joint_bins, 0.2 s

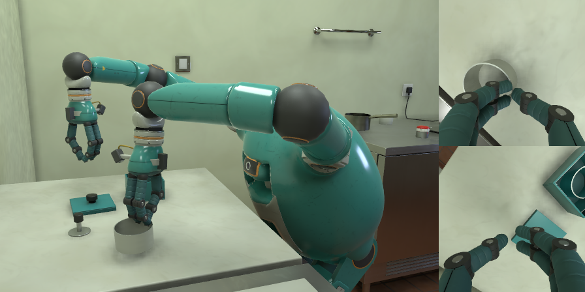R joints 138 47 -92 61 -65 96 90, 613 -115 117, -1 2 -100, -68 73 2, 10, tips 0 -14 145, 12 13 146, -12 13 146. L joints 132 75 -89 105 -77 90 -81, 521 227 62, 9 8 -99, -73 -67 -12, 0, tips 0 8 144, 12 -6 146, -12 -8 146. Torso joints 371. Base. Camera 661 956 375, -37 -90 -22, -93 38 1

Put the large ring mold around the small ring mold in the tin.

128 128 128 128 128 128 128 20 128 128 128 128 128 128 128 128 128 140 123 127 123 136 135 129 0 128 128 127 128 128 128 128 129 127 128 128 128 128
